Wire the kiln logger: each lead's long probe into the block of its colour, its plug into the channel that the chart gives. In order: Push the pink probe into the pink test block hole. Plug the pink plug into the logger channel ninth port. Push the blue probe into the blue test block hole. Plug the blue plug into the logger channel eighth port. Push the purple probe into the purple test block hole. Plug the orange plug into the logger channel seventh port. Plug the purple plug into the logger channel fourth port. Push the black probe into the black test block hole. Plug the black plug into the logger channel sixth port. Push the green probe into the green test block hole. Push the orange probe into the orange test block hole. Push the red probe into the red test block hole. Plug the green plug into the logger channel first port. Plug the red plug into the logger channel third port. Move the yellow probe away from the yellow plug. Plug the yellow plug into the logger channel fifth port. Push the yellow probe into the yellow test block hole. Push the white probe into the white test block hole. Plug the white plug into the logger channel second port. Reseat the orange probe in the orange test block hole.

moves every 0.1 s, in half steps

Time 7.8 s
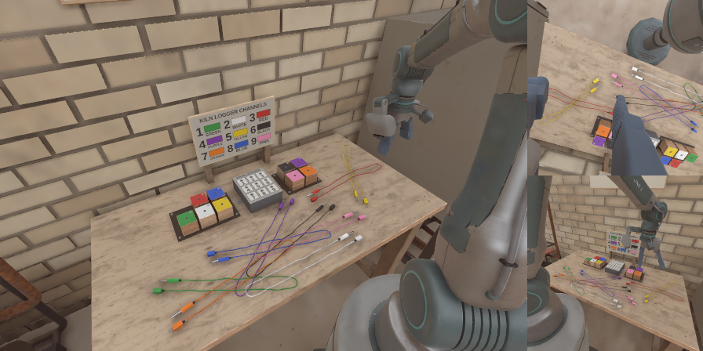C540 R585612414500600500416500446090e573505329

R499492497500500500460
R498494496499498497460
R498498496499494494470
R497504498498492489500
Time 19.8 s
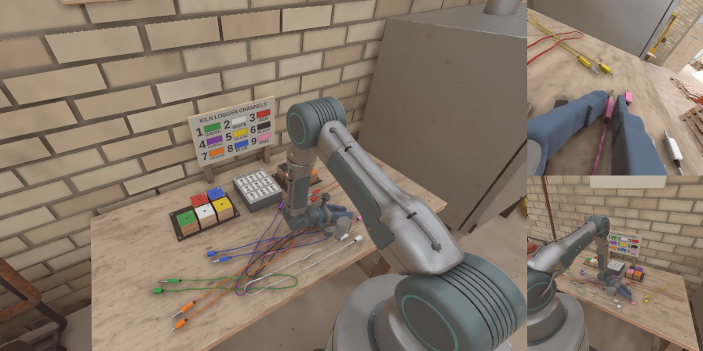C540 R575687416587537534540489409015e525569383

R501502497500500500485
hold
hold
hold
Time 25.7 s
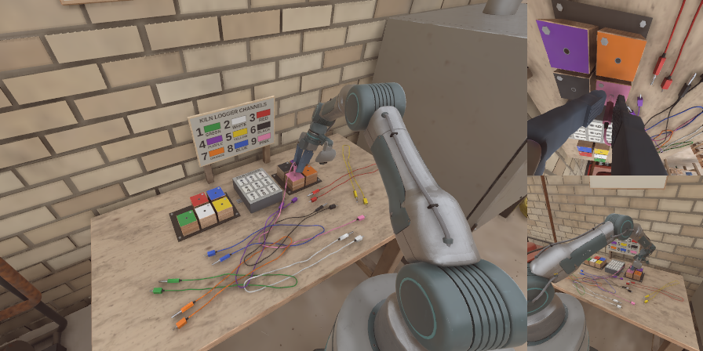C540 R529670463467593483538497407016e559564390

R494484493511498472500
R492480492515498463500
R493480495516500461500
R496482494515500465500
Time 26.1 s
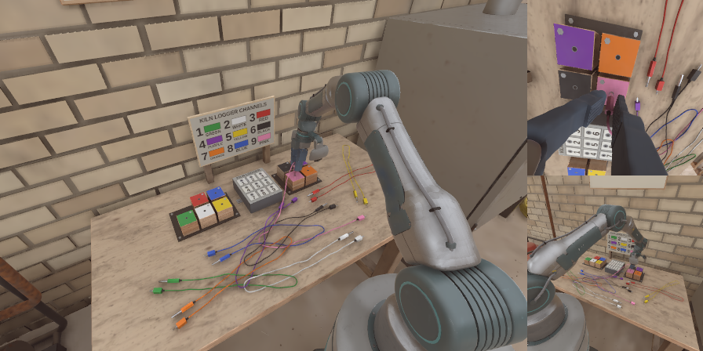C540 R527666463490599493537497407016e551556386

R498486495512498471500
R499490497508498482500
R499494497
hold
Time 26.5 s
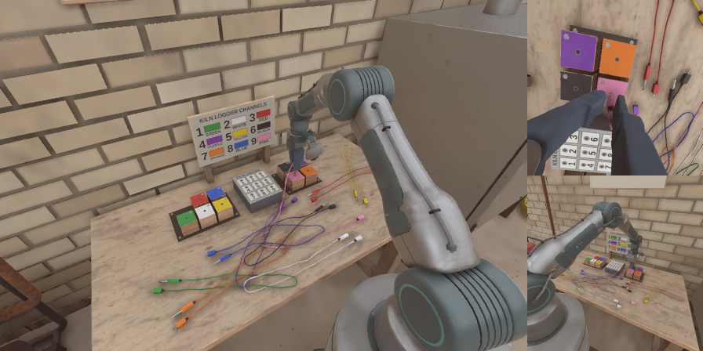C540 R527665462501600497538497407016e546553383

R500496496500500500484
hold
hold
hold
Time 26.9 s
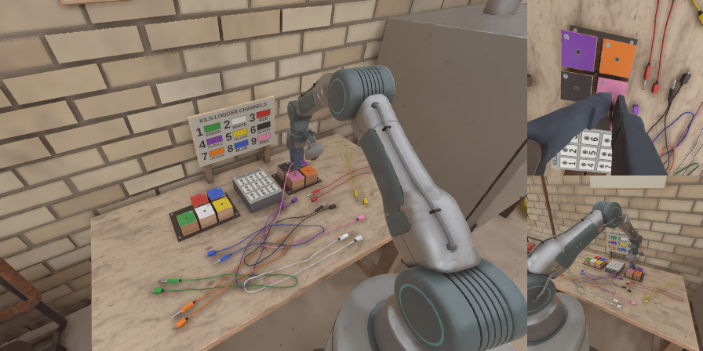C540 R527665462501600497538497407007e546553383

R500500496
R500508496
R500516496
R501526494
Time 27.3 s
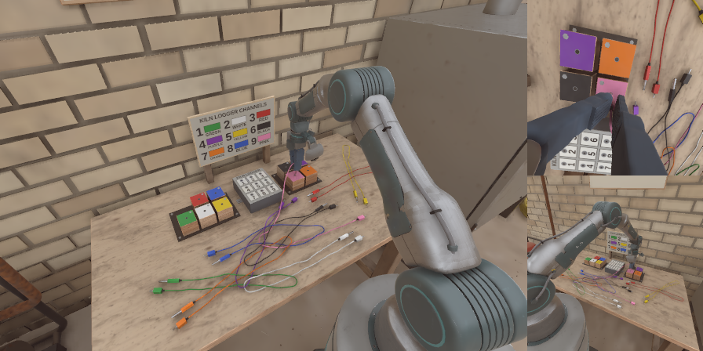C540 R527666462501600497538497407007e546553383

R499534491
R500542489
R501546487
R499548487
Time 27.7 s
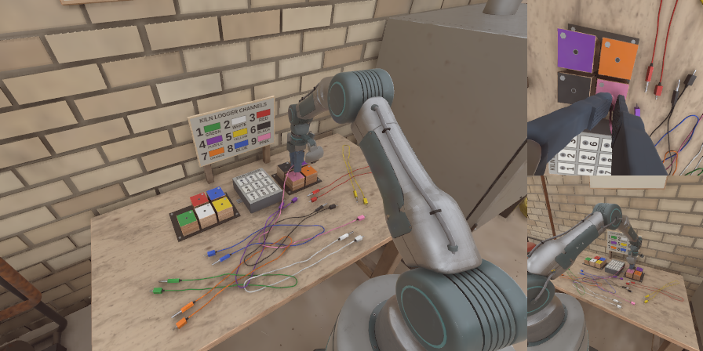C540 R527669463501600498538498407008e546555384

R500548485
hold
hold
R500518489
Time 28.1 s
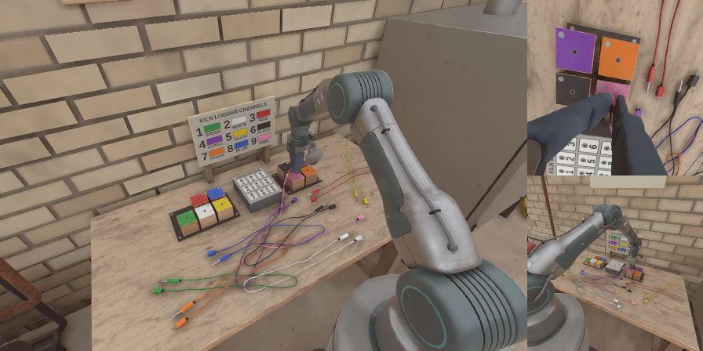C540 R527670463501600499538499407007e546556384

R500504494496500498512
R500502494
hold
hold
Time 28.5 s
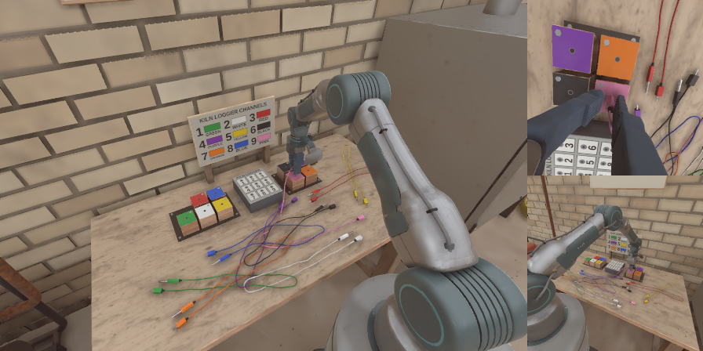C540 R527671462501600497538497407019e546556385

R500492496
R500488496
R500482496
R501466494
